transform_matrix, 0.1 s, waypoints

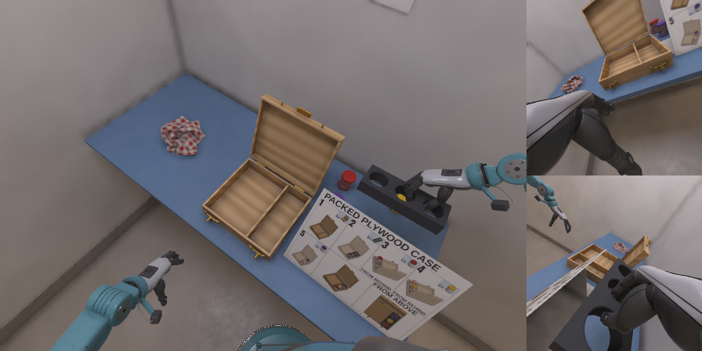R 413 -365 295, -19 18 -97, 74 67 -2, 20, tips 16 28 124, 21 62 125, 4 63 124. L 364 324 92, -9 -15 -98, -93 36 3, 96, tips 15 12 123, 21 -106 124, 4 -106 125. Base. Camera 165 136 922, 52 -14 -84, -17 -98 6
right matrix: -0.645 0.741 -0.188 0.413 0.719 0.671 0.180 -0.365 0.260 -0.019 -0.966 0.295; gripper: 0.020; thumb: 0.016 0.028 0.124; index: 0.021 0.062 0.125; middle: 0.004 0.063 0.124
left matrix: -0.354 -0.931 -0.087 0.364 -0.919 0.364 -0.151 0.324 0.172 0.026 -0.985 0.092; gripper: 0.096; thumb: 0.015 0.012 0.123; index: 0.021 -0.106 0.124; middle: 0.004 -0.106 0.125
base: 0.000 0.000 0.000

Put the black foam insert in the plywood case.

right matrix: -0.496 0.843 -0.210 0.408 0.826 0.532 0.185 -0.259 0.268 -0.081 -0.960 0.398; gripper: 0.005; thumb: 0.017 0.039 0.121; index: 0.021 0.052 0.122; middle: 0.004 0.061 0.124
left matrix: -0.353 -0.932 -0.088 0.364 -0.920 0.362 -0.149 0.323 0.170 0.028 -0.985 0.092
